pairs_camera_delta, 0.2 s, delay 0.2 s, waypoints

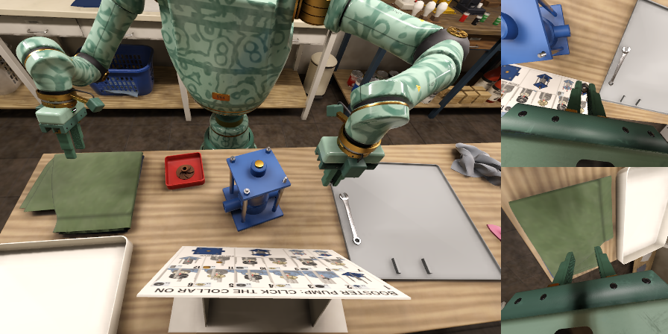R -450 -46 595, -15 82 56, 14 57 -81, 38. L 182 30 526, -7 58 81, 100 0 8, 12. Base. Camera 660, 8 -59 -81

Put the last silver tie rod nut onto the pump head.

R: position x=+0 y=+0 z=-1 rotation rx=+0.0 ry=+0.0 rz=-0.2 | L: position x=-80 y=-25 z=+1 rotation rx=+2.8 ry=-21.8 rz=-30.1 grip=-12 | base forward=+0 left=-1 turn_left=+0.0
